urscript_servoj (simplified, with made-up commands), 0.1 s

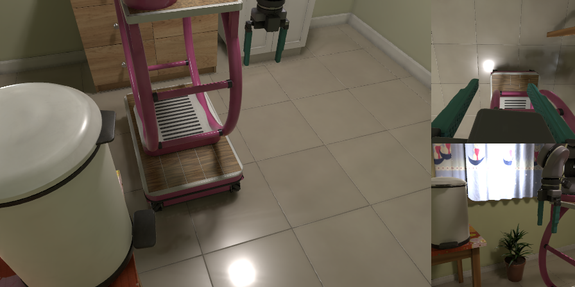R joints -35 31 -4 125 -6 27 28, 610 137 965, 2 -2 -100, -8 -100 2, 80. Camera 1344 -248 1471, -66 23 -72, 31 95 2
servoj([-0.6176, 0.5332, -0.0761, 2.1869, -0.0969, 0.4766, 0.4873])
rq_move(0)

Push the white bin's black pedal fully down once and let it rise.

servoj([-0.6037, 0.5685, -0.1663, 2.1619, -0.0978, 0.4408, 0.5494])
rq_move(128)
